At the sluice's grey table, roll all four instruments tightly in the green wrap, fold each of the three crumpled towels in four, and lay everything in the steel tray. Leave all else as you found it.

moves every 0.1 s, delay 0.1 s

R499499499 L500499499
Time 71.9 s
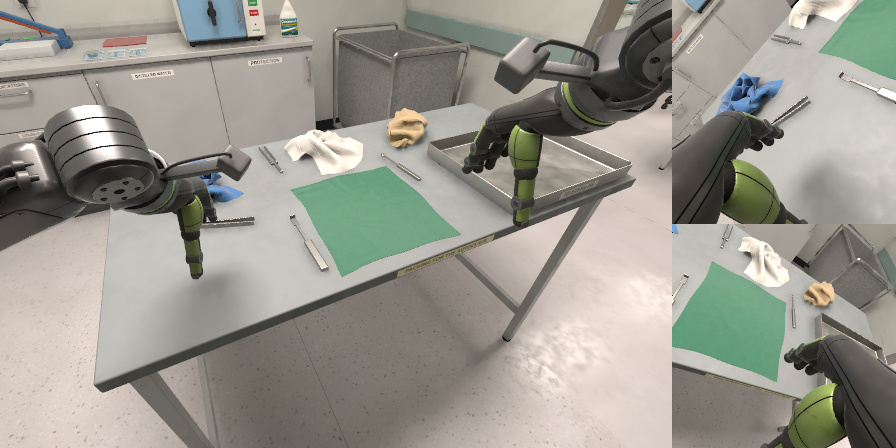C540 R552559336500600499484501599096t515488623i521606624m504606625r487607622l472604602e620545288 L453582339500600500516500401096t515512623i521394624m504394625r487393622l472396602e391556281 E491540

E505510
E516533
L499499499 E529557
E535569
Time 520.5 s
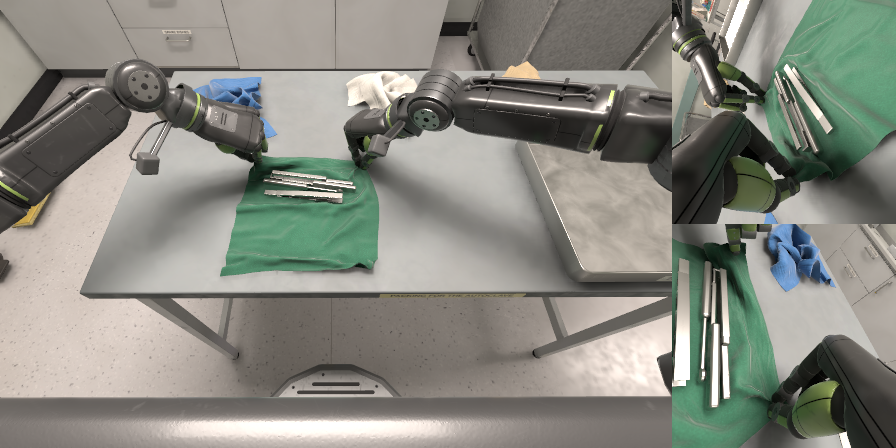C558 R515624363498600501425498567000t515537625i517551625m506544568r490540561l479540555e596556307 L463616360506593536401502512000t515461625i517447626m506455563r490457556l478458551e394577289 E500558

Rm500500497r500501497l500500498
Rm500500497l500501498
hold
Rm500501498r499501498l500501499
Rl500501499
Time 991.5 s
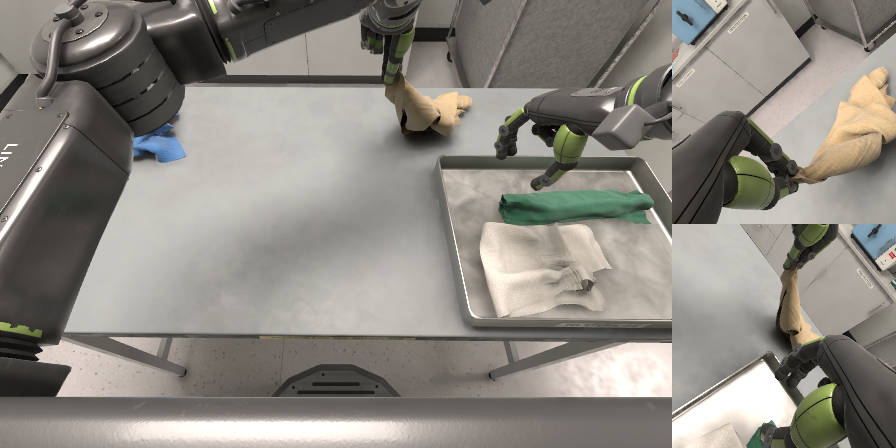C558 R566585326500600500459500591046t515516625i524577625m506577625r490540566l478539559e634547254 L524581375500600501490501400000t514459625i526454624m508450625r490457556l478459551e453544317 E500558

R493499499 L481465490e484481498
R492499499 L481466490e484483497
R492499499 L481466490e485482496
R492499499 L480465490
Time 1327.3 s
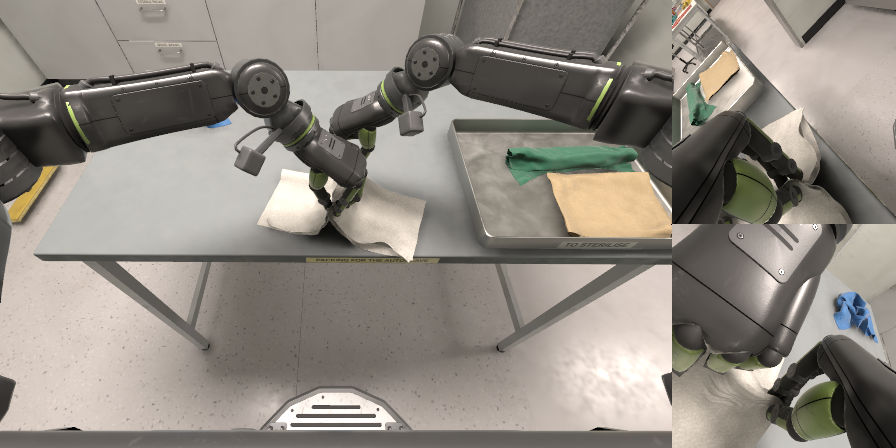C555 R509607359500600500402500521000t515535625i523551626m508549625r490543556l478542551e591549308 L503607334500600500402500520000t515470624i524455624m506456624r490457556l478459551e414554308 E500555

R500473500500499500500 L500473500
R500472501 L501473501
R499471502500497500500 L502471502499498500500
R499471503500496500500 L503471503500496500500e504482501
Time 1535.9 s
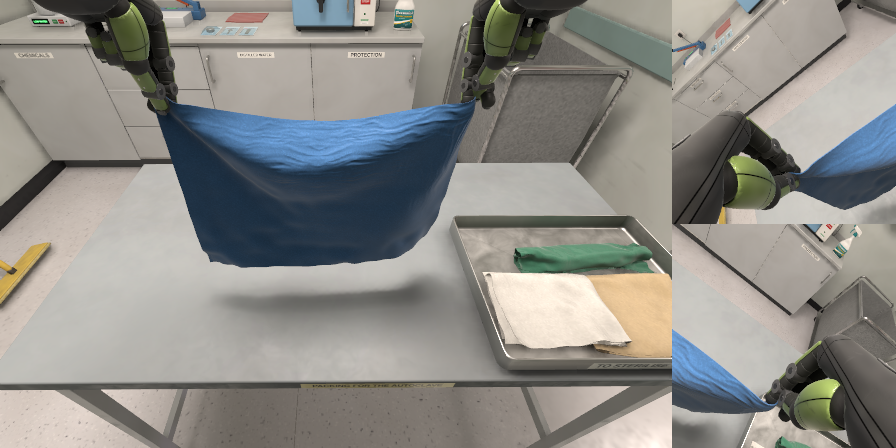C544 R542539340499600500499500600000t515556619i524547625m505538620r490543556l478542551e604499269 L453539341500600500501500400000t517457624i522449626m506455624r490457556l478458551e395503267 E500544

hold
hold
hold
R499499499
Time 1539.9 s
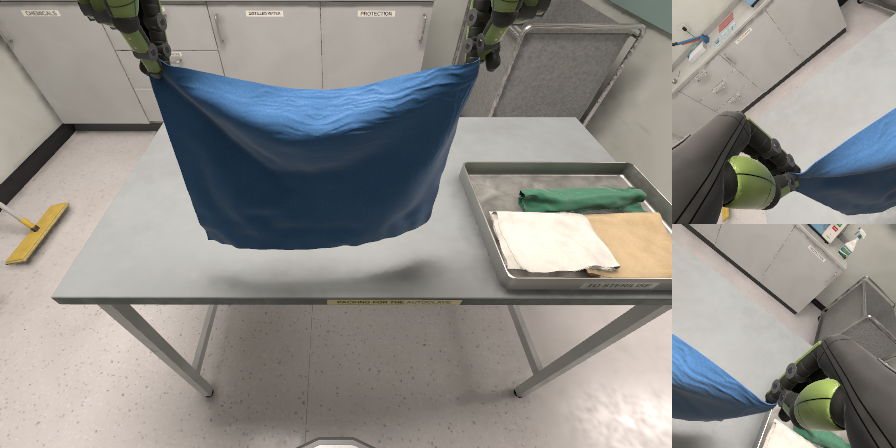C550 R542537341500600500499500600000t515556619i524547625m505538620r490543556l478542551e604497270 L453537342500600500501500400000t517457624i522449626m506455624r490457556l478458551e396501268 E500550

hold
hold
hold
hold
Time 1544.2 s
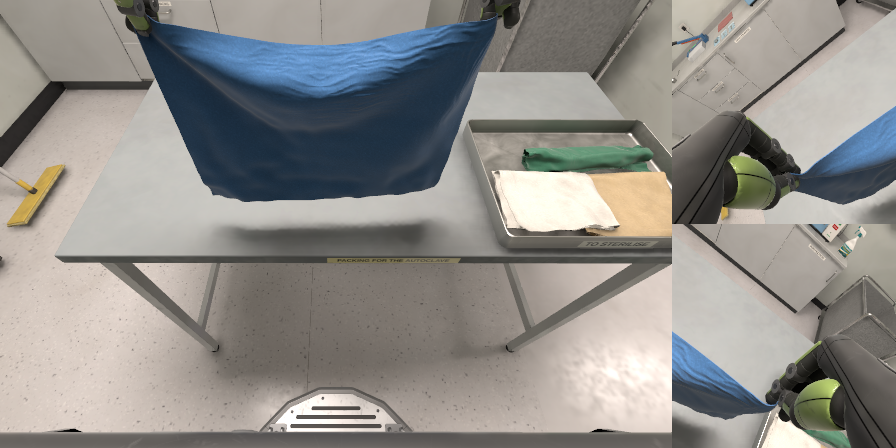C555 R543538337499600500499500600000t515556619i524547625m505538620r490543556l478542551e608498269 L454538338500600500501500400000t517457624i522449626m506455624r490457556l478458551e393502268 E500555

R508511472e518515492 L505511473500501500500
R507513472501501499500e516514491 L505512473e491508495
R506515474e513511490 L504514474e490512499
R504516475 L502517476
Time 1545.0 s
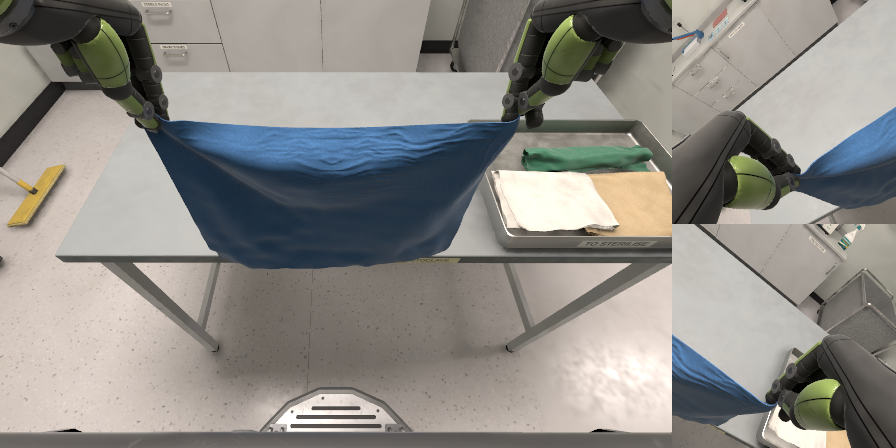C555 R548552316500600501500499600000t515556619i524547625m505538620r490543556l478542551e620509263 L457552317500600501500501400000t517457624i522449626m506455624r490457556l478458551e385509264 E500555

R500527494499500500500 L500528494
R500528498 L500528497
R500526500 L500525499
R500522500 L500522500
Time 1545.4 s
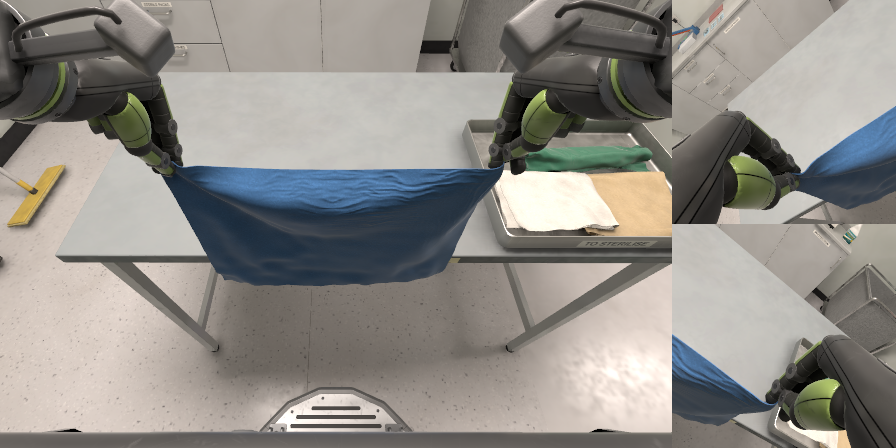C555 R548564313500600501500499600000t515556619i524547625m505538620r490543556l478542551e622513265 L457564314500600501500501400000t517457624i522449626m506455624r490457556l478458551e384513265 E500555

R500516500 L500516500
R500509500 L500509500
R500503500 L500503499
R500500500 L500501499
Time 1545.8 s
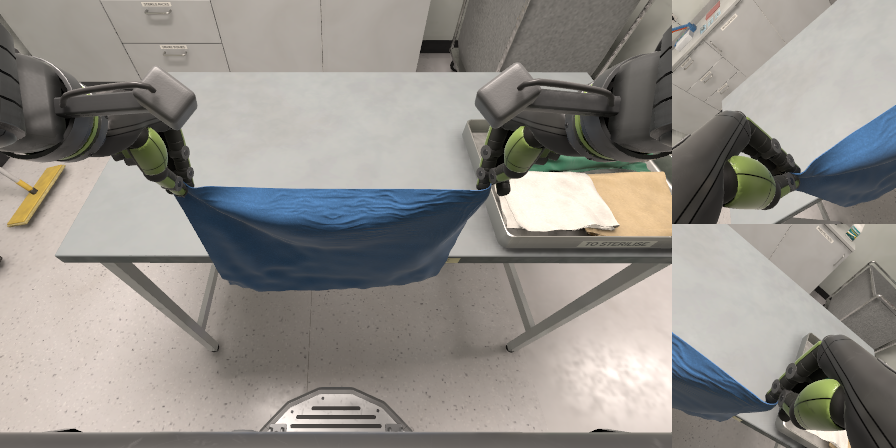C555 R548571313500600500500500600000t515556619i524547625m505538620r490543556l478542551e622516267 L457571314500600500500500400000t517457624i522449626m506455624r490457556l478458551e383515267 E500555

hold
hold
hold
hold
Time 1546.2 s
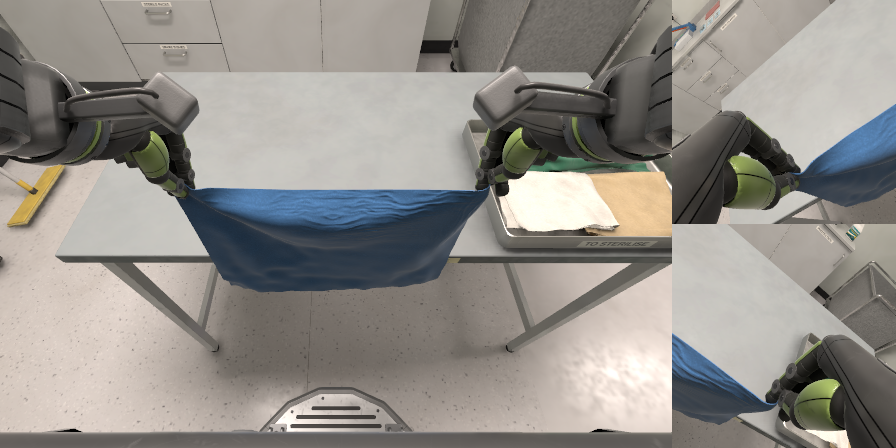C555 R548571313500600500500500600000t515556619i524547625m505538620r490543556l478542551e622516267 L457572314500600500500500400000t517457624i522449626m506455624r490457556l478458551e383515267 E500555

hold
L499498500
hold
hold
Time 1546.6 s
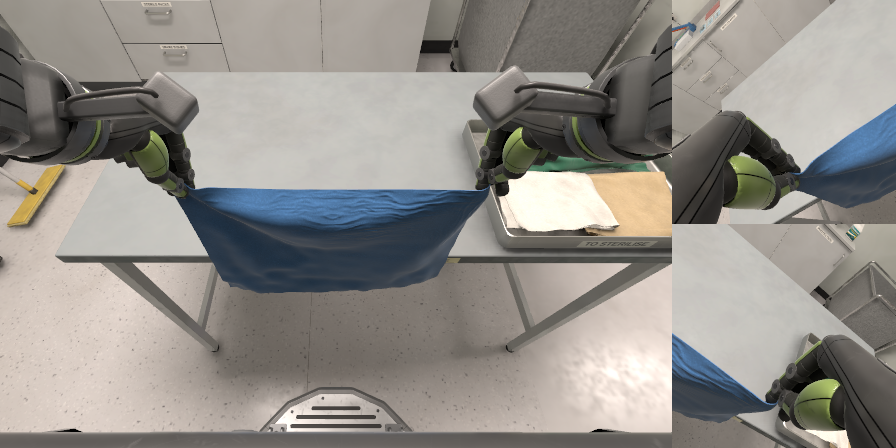C555 R548571313500600500500500600000t515556619i524547625m505538620r490543556l478542551e622516267 L457571314500600500500500400000t517457624i522449626m506455624r490457556l478458551e383515267 E500555

hold
hold
R500500502 L500500502
R500501505 L500501506e502497501
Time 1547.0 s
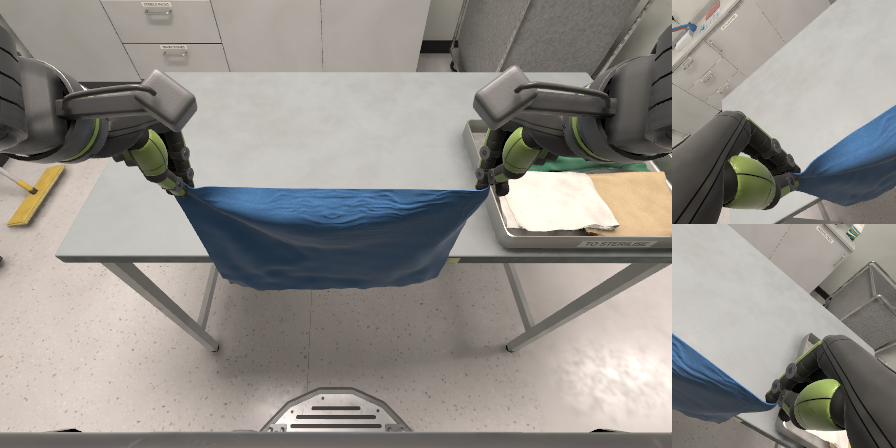C555 R548571313500600500500500600000t515556619i524547625m505538620r490543556l478542551e622516267 L457571315500600500500500400000t517457624i522449626m506455624r490457556l478458551e383516267 E500555

R500502511e497498504 L500502512
R500503517 L500503517
R500504522 L500504522
R501505525 L500504525
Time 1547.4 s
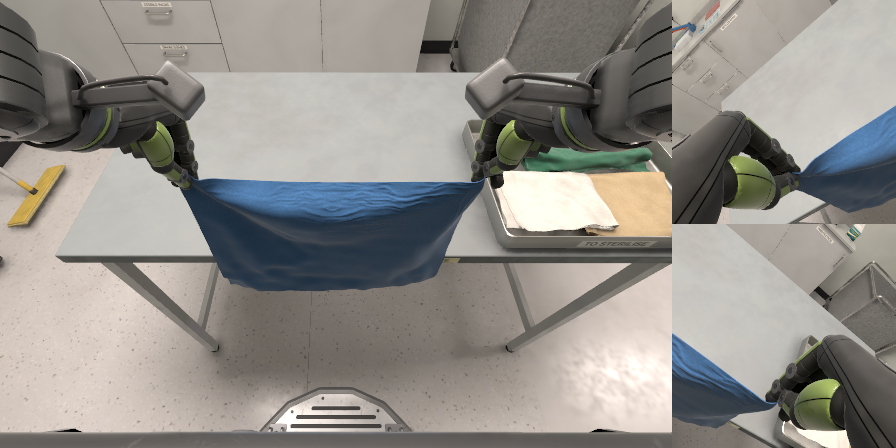C555 R548573318500600500500500600000t515556619i524547625m505538620r490543556l478542551e621515269 L457573320500600500500500400000t517457624i522449626m506455624r490457556l478458551e384515269 E500555

R501504526 L500504526
R500504526501500500500 L500505526501500500500
R500504526e492499511 L500505525
R500504526 L500504526
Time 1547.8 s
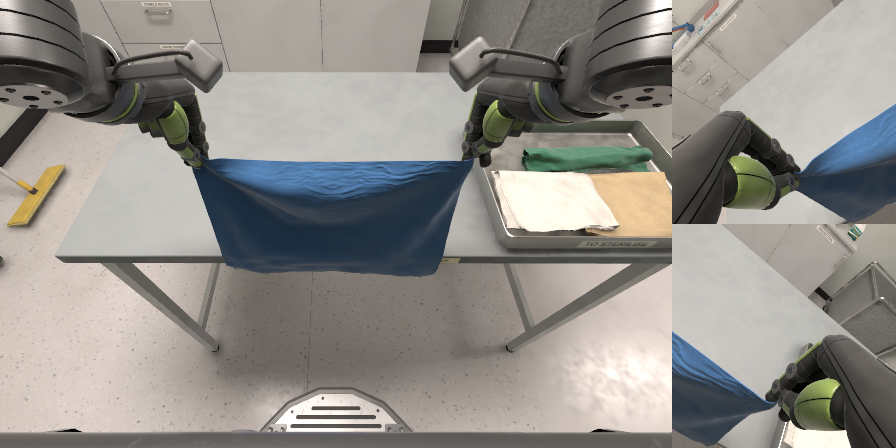C555 R548575330500600500500500600000t515556619i524547625m505538620r490543556l478542551e619517274 L457575331500600500500500400000t517457624i522449626m506455624r490457556l478458551e387516275 E500555

R500503525 L500503526e509498512
R500504525 L501503525
R501504526 L501504525
R501504526 L500505526
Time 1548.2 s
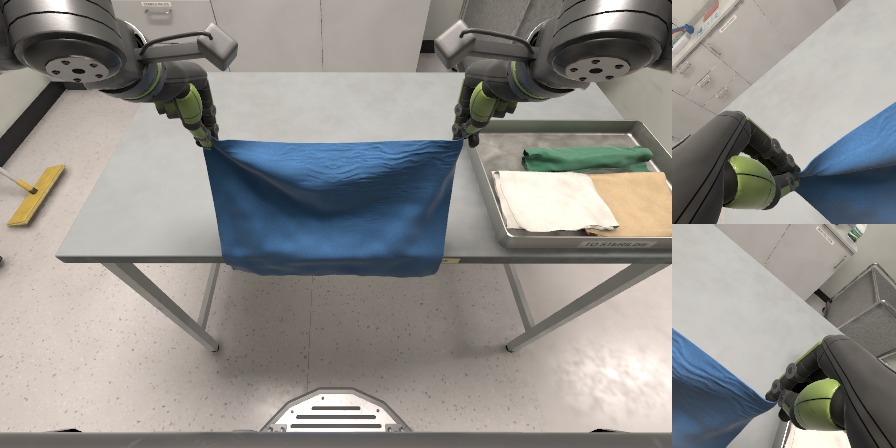C555 R548577341500600500500500600000t515556619i524547625m505538620r490543556l478542551e616517280 L457577343500600500500500400000t517457624i522449626m506455624r490457556l478458551e391516280 E500555

R500504526 L500504526
R500505525 L500505525
R500506525e489502512 L500506524e511502513
R500506525 L500506525e511503513
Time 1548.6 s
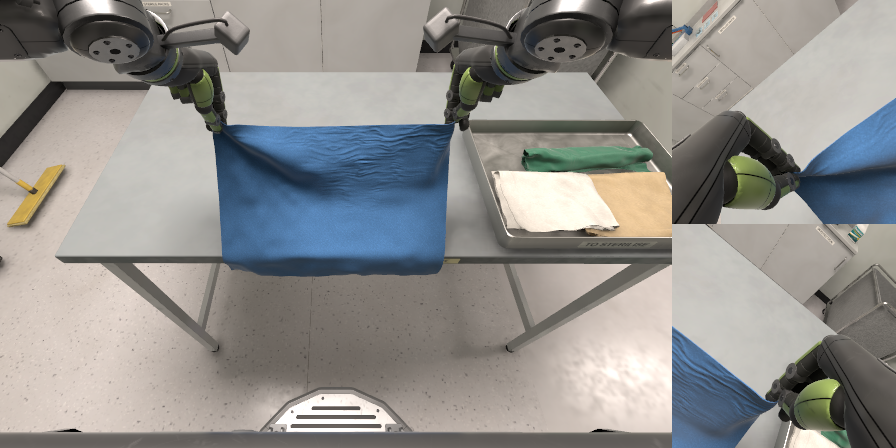C555 R548580353500600500500500600000t515556619i524547625m505538620r490543556l478542551e612519285 L457580354500600500500500400000t517457624i522449626m506455624r490457556l478458551e394518286 E500555

R500506524 L500506525e512504514
R500507525 L501507525e512505514
R500507525 L500508525e512506514
R501508525 L500508524
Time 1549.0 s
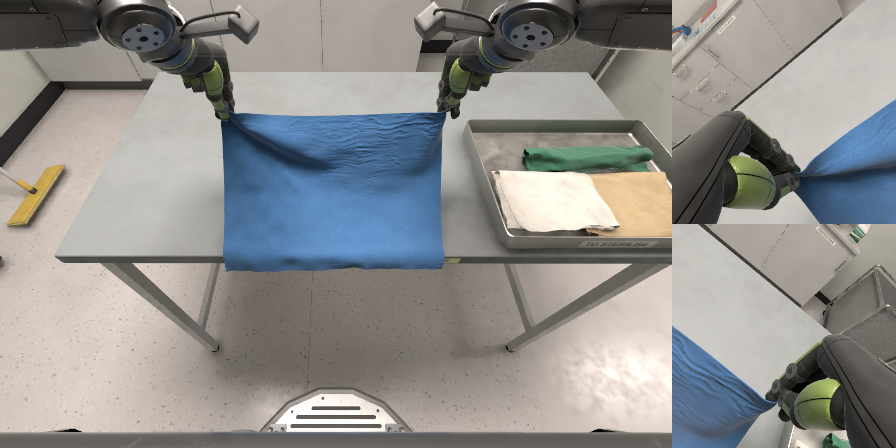C555 R548583364500600500500500600000t515556619i524547625m505538620r490543556l478542551e607520291 L457583366500600500500500400000t517457624i522449626m506455624r490457556l478458551e400519292 E500555

R501508524 L500508524
R500509523 L500509524
R500509523 L500509523
R500509523 L500509522
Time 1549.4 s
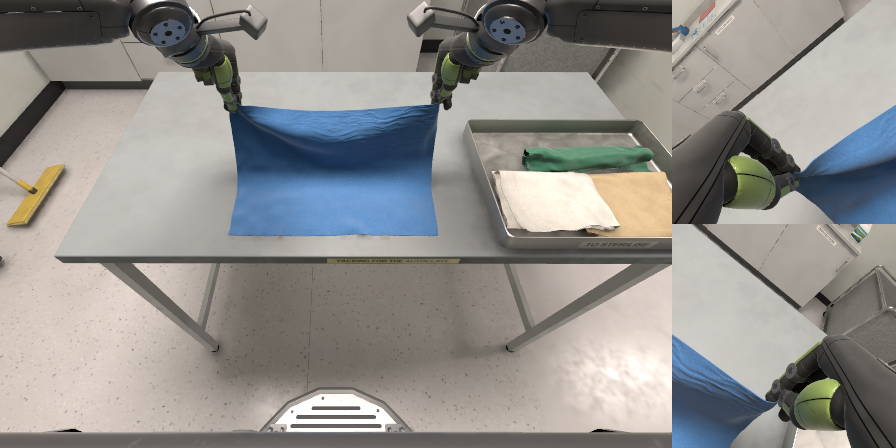C555 R548588375500600500500500600000t515556619i524547625m505538620r490543556l478542551e602523296 L457587377500600500500500400000t517457624i522449626m506455624r490457556l478458551e405523297 E500555

R500508521 L500508521
R500506517 L501506518e513507510
R500503512 L500504512e510504507
R501502506 L500502506
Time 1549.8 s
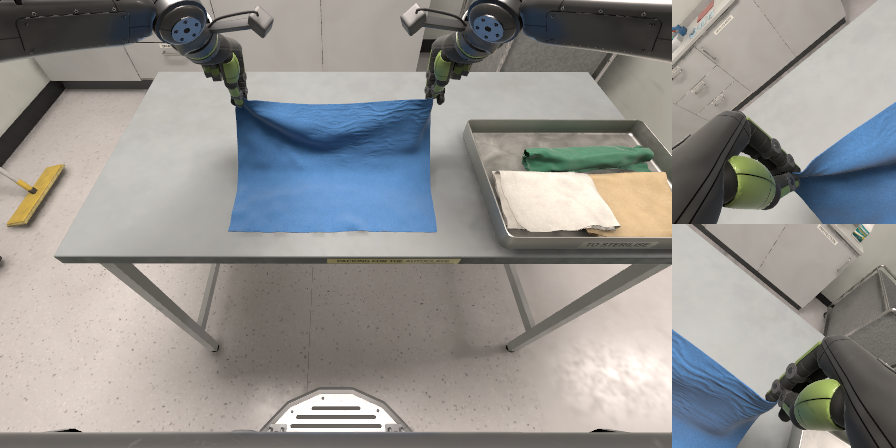C555 R548592385500600500500500600000t515556619i524547625m505538620r490543556l478542551e597527301 L457591386500600500500500400000t517457624i522449626m506455624r490457556l478458551e410527302 E500555

R500500502 L500500502
hold
hold
hold
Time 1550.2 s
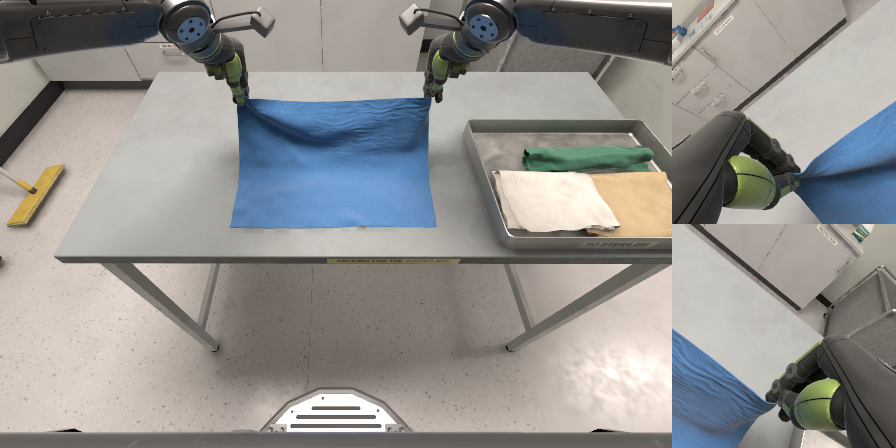C555 R548592387500600501500499600000t515556619i524547625m505538620r490543556l478542551e596528302 L457592388500600501500501400000t517457624i522449626m506455624r490457556l478458551e411527303 E500555

hold
hold
L500499498
hold
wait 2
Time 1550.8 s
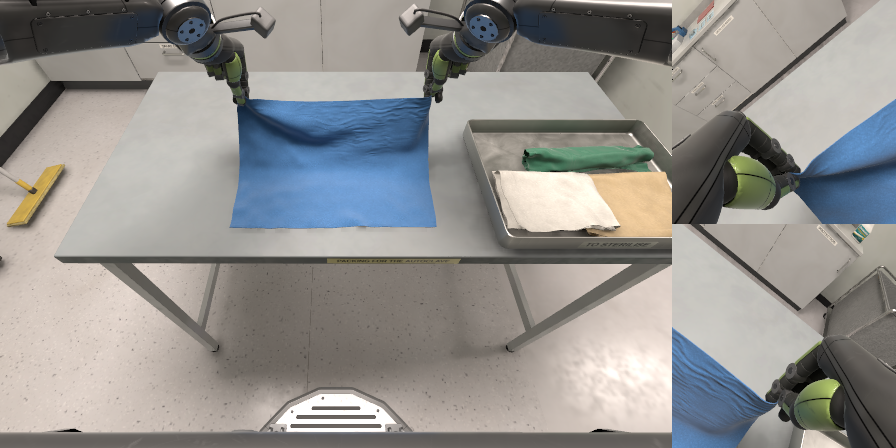C555 R548593387500600501500499600000t515556619i524547625m505538620r490543556l478542551e596528302 L457592388500600501500501400000t517457624i522449626m506455624r490457556l478458551e411527303 E500555

R500499496 L500499496
R500500493501499500500e502497498 L500500493501501500500
R500502488502498500500 L500501488502502500500
R500502484503498500500 L499503483502502500500
R501504480503498500500 L499505480503503500500
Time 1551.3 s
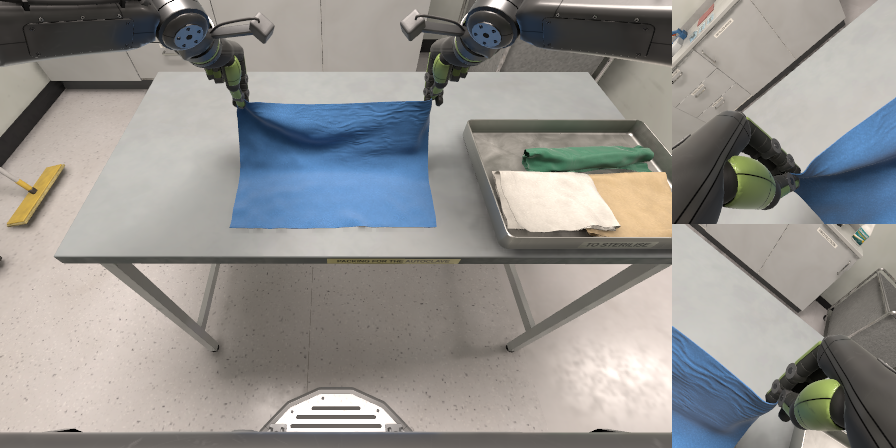C555 R548593385500600502499498600000t515556619i524547625m505538620r490543556l478542551e598527301 L457593386500600502499502400000t517457624i522449626m506455624r490457556l478458551e409527302 E500555

R500506477503497500500 L500506478504504500500
R500507476504496499500 L500506477504504500500
R500507476505495499500 L500506476504504500500e486500489
R500507477505495499500e514502489 L500507476505504500500e486501489
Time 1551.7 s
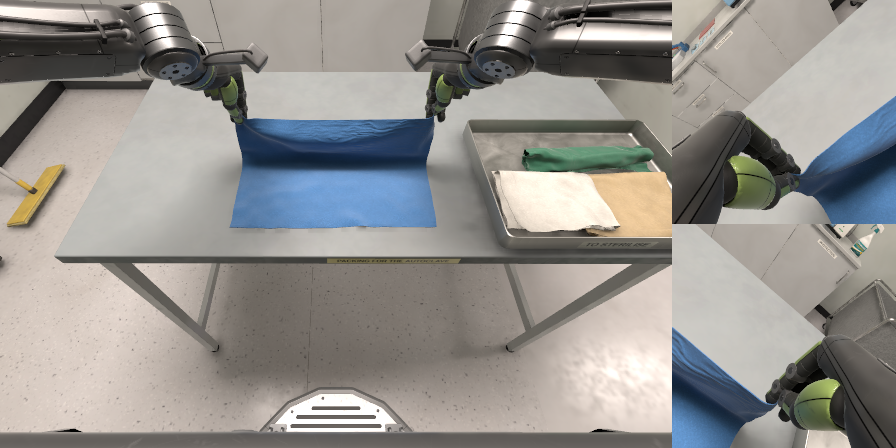C555 R548596376500600507494493600000t515556619i524547625m505538620r490543556l478542551e604528296 L457596377500600508493508401000t517457624i522449626m506455624r490457556l478458551e402527297 E500555

R500508477505495499500e513503490 L500508477505505501500
R500509477504496500500e513507491 L499509477504505501500
R500512477504496500500e513509491 L499511478504504501500
R501512478504496499500 L500512478504504500500
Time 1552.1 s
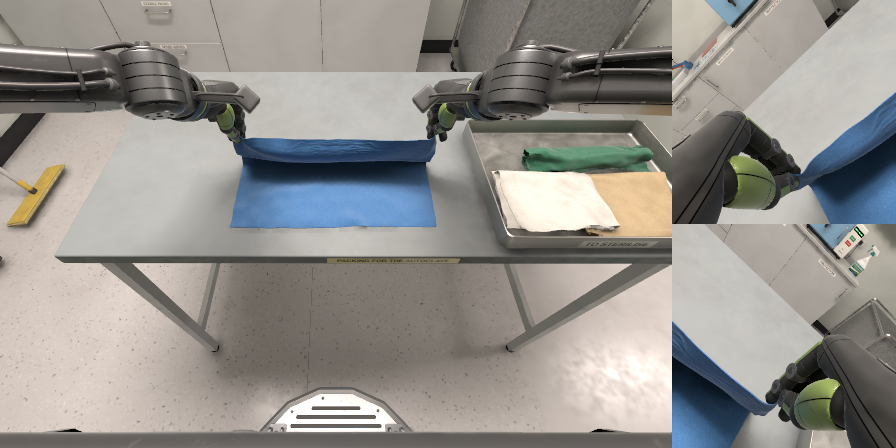C555 R548600366500599515487485598000t515556619i524547625m505538620r490543556l478542551e611530292 L457599368500599515486515402000t517457624i522449626m506455624r490457556l478458551e396529293 E500555

R501512478504496499500 L500512479504504500500
R500513479505496499500 L500512480505504501500
R500514480505496499500 L500514480505504501500
R500515481504496499500 L500515481505504501500
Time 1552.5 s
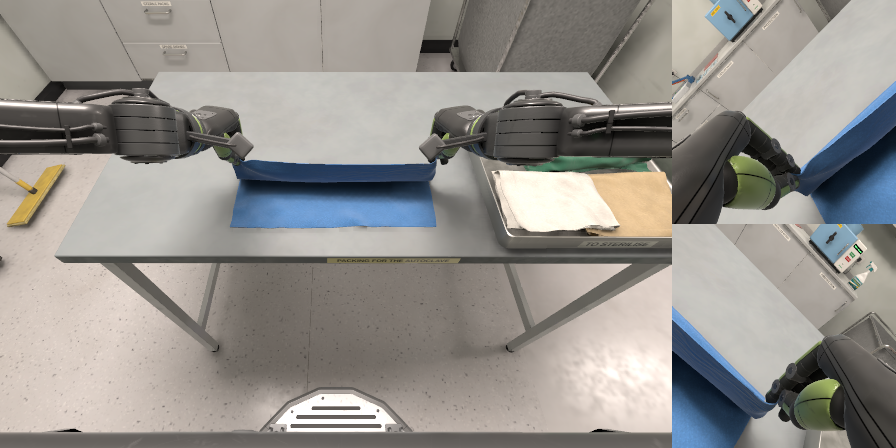C555 R548605357500598522480479596000t515556619i524547625m505538620r490543556l478542551e616535288 L457605359500598521480521404000t517457624i522449626m506455624r490457556l478458551e390534289 E500555

R500515482504496499500 L499515482505504501500
R500516482505496498500 L499515482504505501500
R501517482505496498500 L500516482504505501500e492522492
R501517482505496499500 L500517483505504502500
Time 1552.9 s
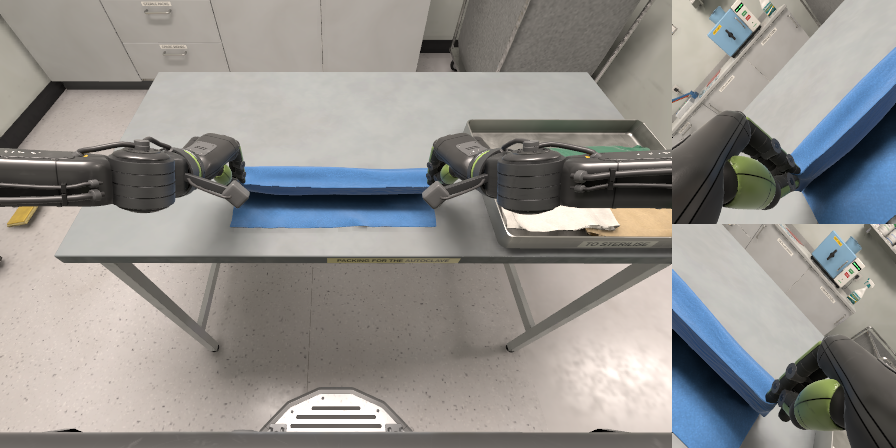C555 R548612350500596529474472593000t515556619i524547625m505538620r490543556l478542551e620542285 L456612352500596528474527407000t517457624i522449626m506455624r490457556l478458551e386542286 E500555

R500516483504496499500 L499516484505504502500
R501515485504496498500e506519493 L500514485504504501500
R501513487503497498500 L500513488504503500500
R501509491502498499500 L500509491503502501500
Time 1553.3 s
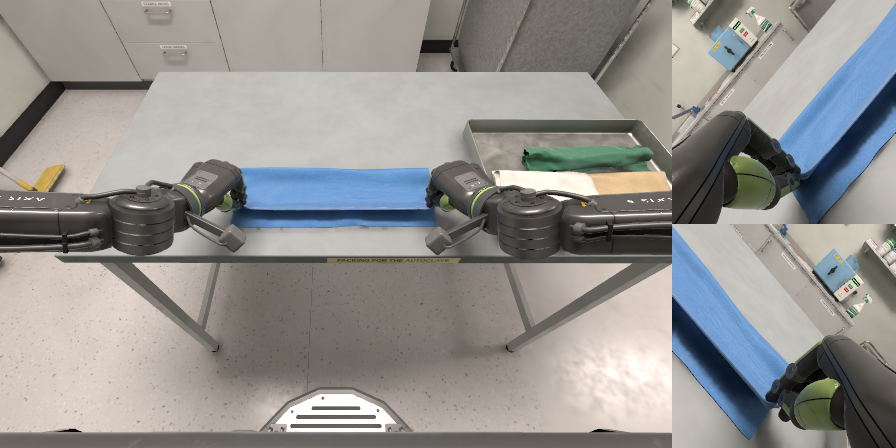C555 R548618344500594534469467589000t515556619i524547625m505538620r490543556l478542551e623550282 L456618346500594534468532411000t517457624i522449626m506455624r490457556l478458551e383550283 E500555

R500505495502499500500 L499505494
R500502497
hold
hold
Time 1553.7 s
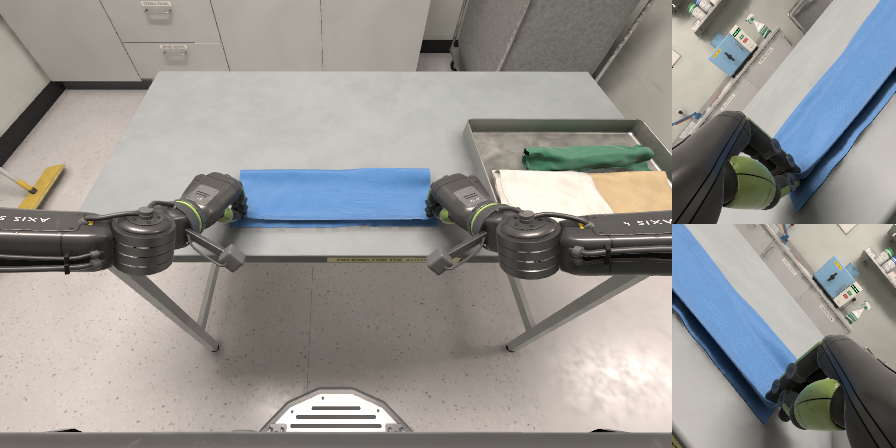C555 R548622341500593537466465587000t515556619i524547625m505538620r490543556l478542551e624553281 L456622343500593537466535413000t517457624i522449626m506455624r490457556l478458551e382552282 E500555

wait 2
R500500498t503512493m500497498 L500499498
R500500497t501500499i498499499m501508503r500499502l500499501 L500499497t500485493i500505497m499500497r500501502l500501501
R500499497499500500500t500475505i501517502m502525506r500498505l501498505 L500499497t499511500i502485501m502479502r500501503l501501503
R500498497498500500500t500459506i503533502m501544507r500496507l500499506 L500499497498500500500t498529500i501476500m501466502r500502508l501503506
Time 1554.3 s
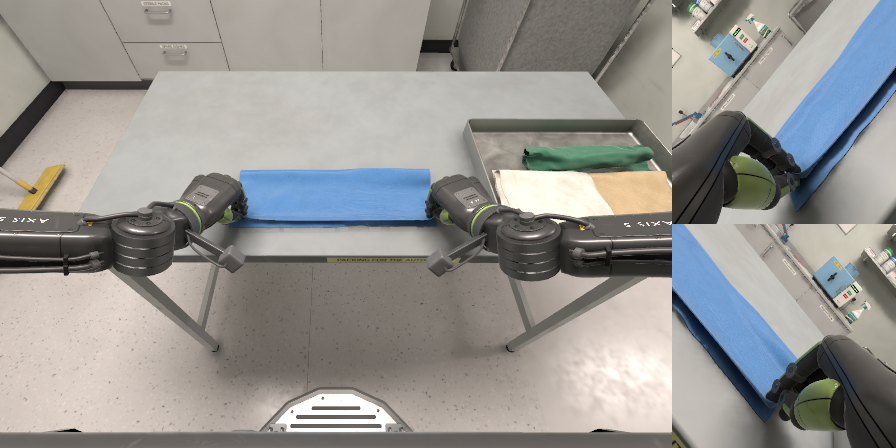C555 R548622340500593537466465587000t515556619i523548624m505539619r490543557l478541551e624553281 L456622342500593537466535413000t517456624i523448626m506454623r490457557l478459551e382552281 E500555

R500498498497499500500t501456507i501535502m501540507r500498507l501498507 L500498498497500500500t498533501i500474500m500469502r500501505l501502507
R500498500496499500500t501448507i500536501r500499505 L500497499496500500500t499525500i499480499m499479499
R500498500495500500500t500466500i497518498m501517501 L500498500495501500500i500490499m499492499r500500502
R500497500495500500500t499489499i499503499r500500502 L500499500495501500500t500508500r500500502l500500501
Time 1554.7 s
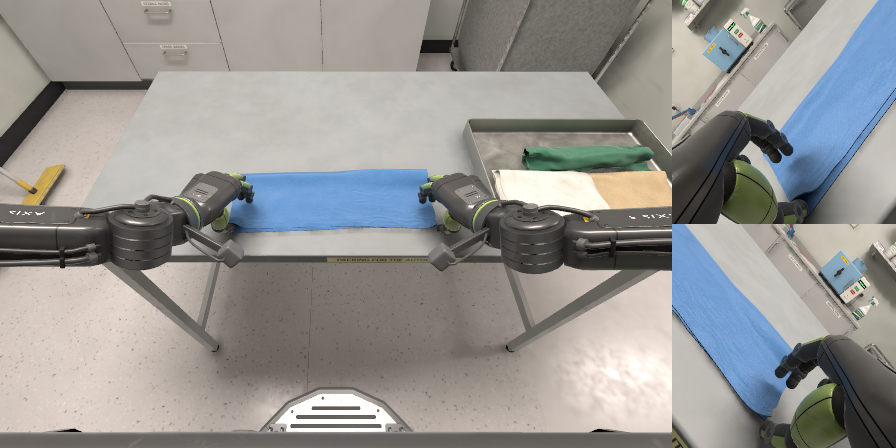C555 R548621340500595532466470589052t516514625i524583625m506579626r490540565l479539559e624551281 L456621342500595532466530411051t515486624i524420626m506419625r490459563l479461559e382551282 E500555

R500497500495500500500t501496500i500497501m500502500 L500498500495500500500r500500502
R499496500494500500500t501503501 L500496500494499500500t500504500
R499494500493500500500t499505500 L500494500493500500500t500501500r500501501
R500492499493500500500 L500492500493500500500t500498500e500493500
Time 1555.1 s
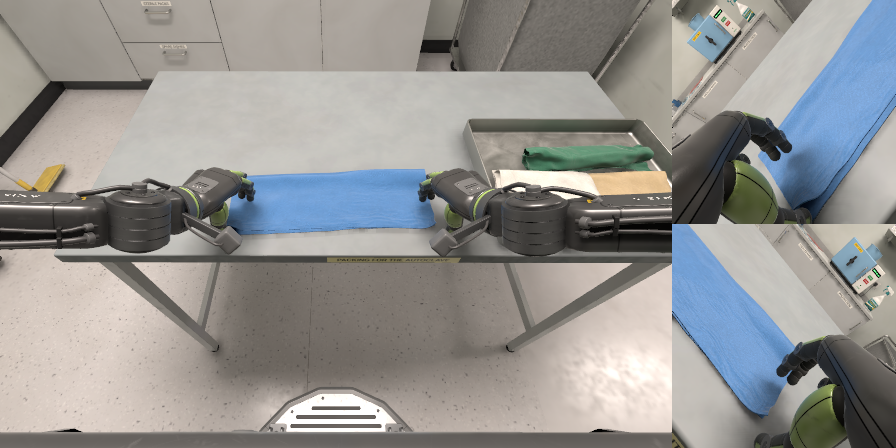C555 R548621340500597524466478591060t517508624i523582626m506582625r490540566l479539559e623548281 L456620342500597524466522409059t515492624i524418625m506418625r490459565l478461559e383548282 E500555

R501489499493500500500 L500489500493500500500t500497500r500501501
R500486500493500500500 L500487500493500500500t500497500
R499484501493500500500e499489500 L500484500493500500500
R499481502492500500500e500489499 L500481501492500500500
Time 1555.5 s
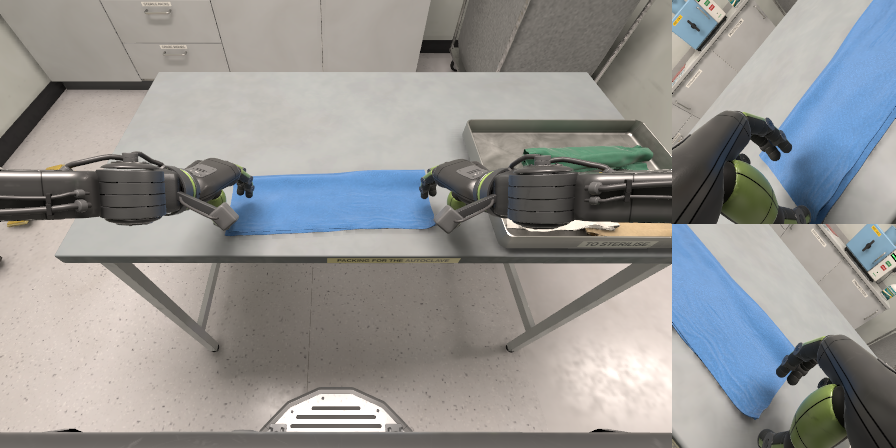C555 R548616340500599513466488593056t515511624i523582626m506582625r490540566l479539559e622542282 L456616342500599513466512407056t515489624i524418625m506418625r490460566l478461559e383544282 E500555

R500478503491500500500e498484500 L500478503491500500500
R500476504491500501500e495479501 L500477505491500500500
R499477504e496483500 L501477504494500500500
R499480503498500500500 L501480503
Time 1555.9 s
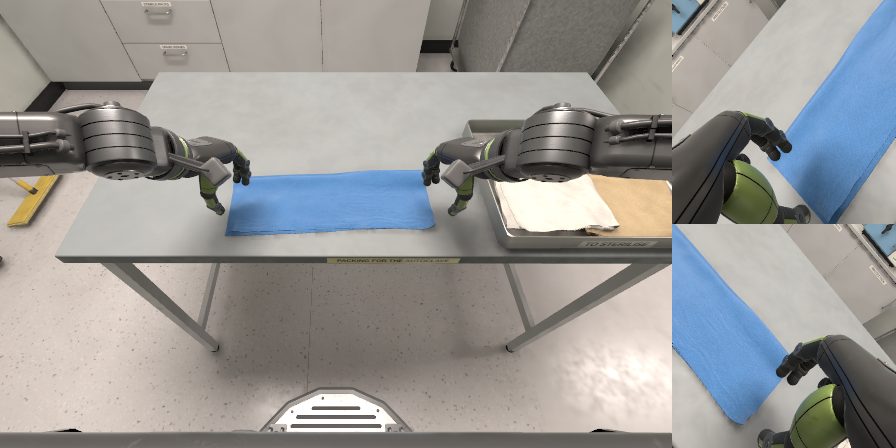C555 R548609341500600502466498594056t515511624i523582626m506582625r490540566l479539559e621536282 L456609343500600502466502406055t515489624i524418625m506418625r490460566l478461559e385535283 E500555

R500487501 L500488502
L499495500
hold
L500499499
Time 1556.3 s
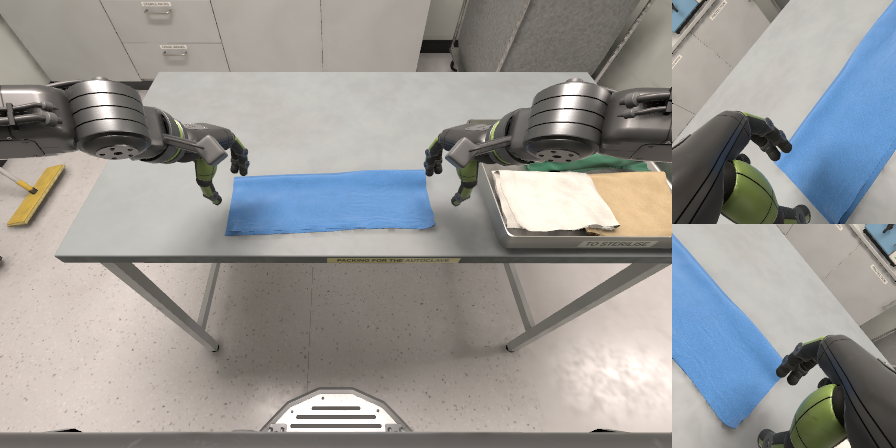C555 R548603342500600500466500594056t515511624i523582626m506582625r490540566l479539559e621533281 L456603344500600500466500406055t515489624i524418625m506418625r490460566l478461559e385532283 E500555

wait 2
R498499501500498500500t500491501i500509500m500510500 L502500499500502500500t500509500i500491500m500490500
R495499503500496500500 L505500499500504500500
R491500507500493500500t500493500 L509500498500507500500
R488500510501490500500 L512500498501510500500m500498500
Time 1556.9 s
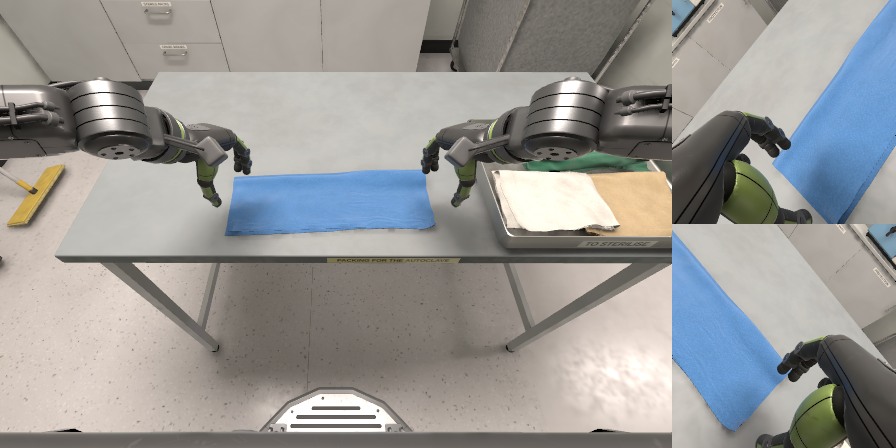C555 R547603343500600500463500593069t515505625i524589626m506589626r490540566l479539559e620533282 L457603344500600500463500407069t515495624i524411625m506411625r490460566l478461559e386532283 E500555

R485500512501487500500 L516501498501512500500
R484500513500485500500 L518502497500514500500e508495509
R483500514500484500500 L519502497500515500500
R482500515500484500500 L519501497500515500500
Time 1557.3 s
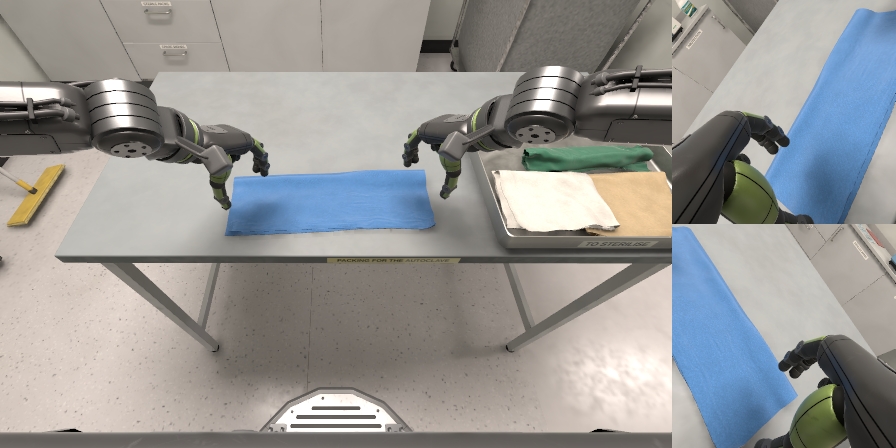C555 R541604348500600500446500584073t515503624i523591626m506591625r490540566l479539559e616532288 L464604343500600500447500415073t515498624i524409625m506409625r490460566l478461559e388531286 E500555

R481500515501484500500 L519501497500515500500
R482500514501484500500 L518501497500515499500
R483500514501484500500 L519502497500515499500
R483501514500484500500 L519501497500515500500
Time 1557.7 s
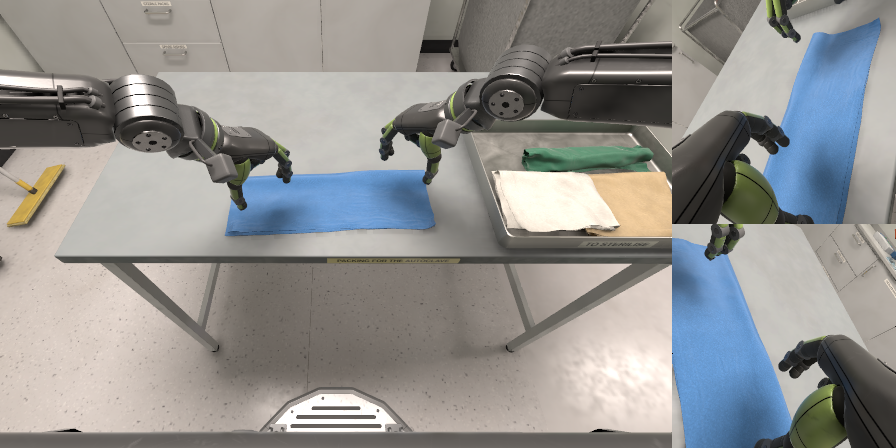C555 R533605355500600500428500569074t515503624i523591626m506591625r490540566l479539559e609533295 L472605342500600500429500430074t515498624i524409625m506409625r490460566l478461559e393531290 E500555

R482502513500485500500e482513517 L519502497500515500500
R482502512501485500500e481511516 L518503497500515500500
R481503509501486500500e483515514 L517503498501513500500
R481504506501487500500e483516513 L516504498500512500500
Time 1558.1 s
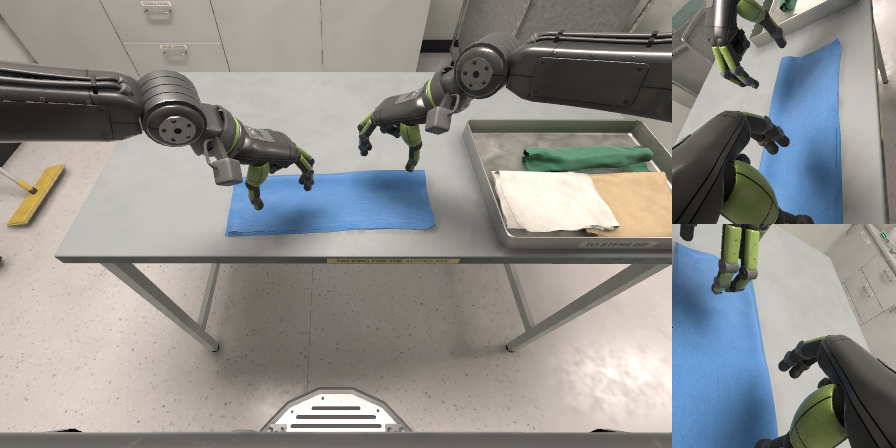C555 R525606361500600500414500550074t515503624i523591626m506591625r490540566l479539559e602538301 L480607342500600500415500447074t515498624i524409625m506409625r490460566l478461559e397532295 E500555

R481505503501487500500e482513512 L516505499500512499500
R481506502500488500500 L515506499500511499500
R480506502500489500500 L515505499500511500500e512509511
R481507502500489500500 L515505500501511500500
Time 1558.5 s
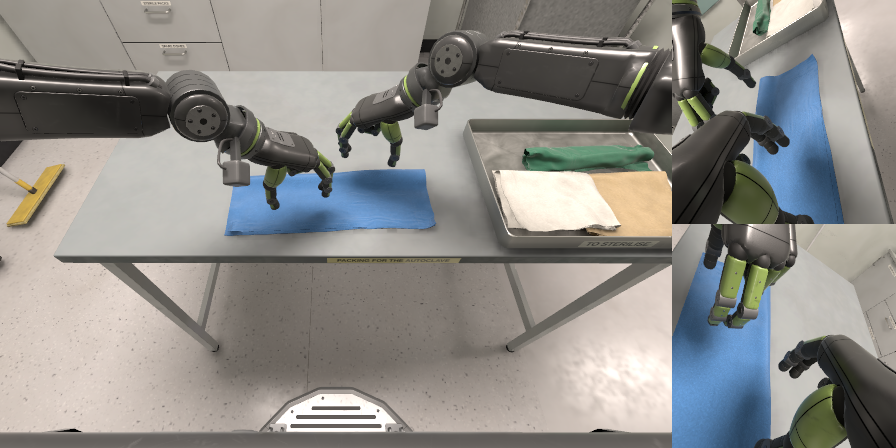C555 R517608363500600500405500533074t515503624i523591626m506592625r490540566l479539559e594544307 L487609341500600500407500463074t515498624i524409625m506409625r490460566l478461559e402536300 E500555

R481507502501488501500 L515506500501511499500
R481508502501488501500 L514507499500511500500
R481507502500489500500 L514505499500510500500
R482506501500489500500 L515505499500510500500
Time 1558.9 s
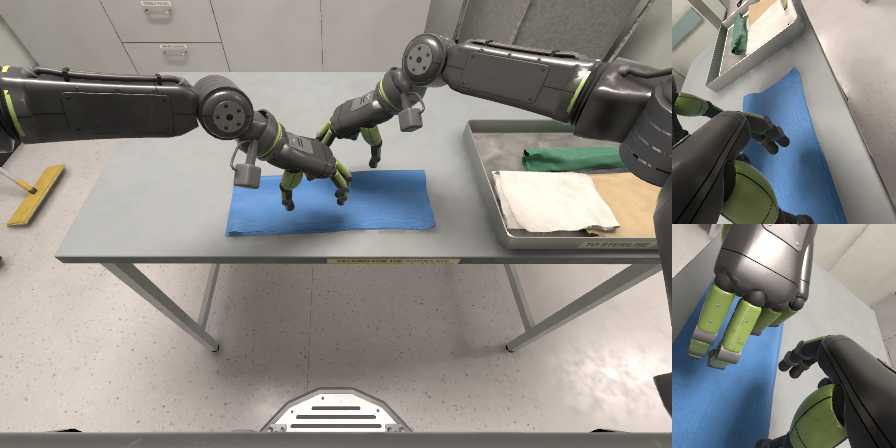C555 R508612364499600500401499515074t515503624i523591626m506592625r490540566l479539559e585550311 L494612342500600500402500480074t515498624i524409625m506409625r490460566l478461559e407541304 E500555

R483505501500490500500 L513505499500509500500
R486505501500492500500 L511504499500508500500
R490503500501494500500 L508502500501506499500
R494501500501496500500 L505501499
